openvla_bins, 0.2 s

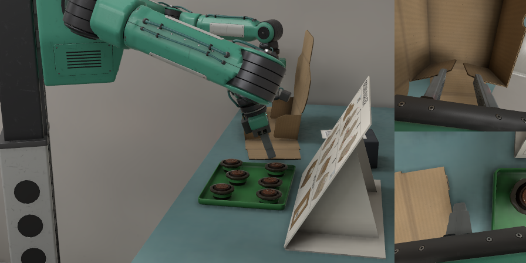R 199 58 1779, 36 90 26, -5 29 -95, 0. L 229 -118 2142, 1 96 29, -99 -3 14, 49. Base. Camera 1475, -2 -96 -29

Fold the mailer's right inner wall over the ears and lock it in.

131 131 128 128 127 127 0 128 128 128 128 128 128 118 128 128 128
